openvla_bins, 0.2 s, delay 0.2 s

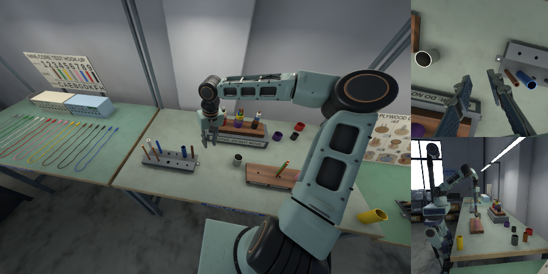R 20 27 664, 1 68 74, -95 24 -21, 33. Base. Head 10 48. Camera 1553, 0 -67 -74

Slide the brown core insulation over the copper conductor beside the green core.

103 124 134 128 119 118 62 128 128 128 128 128
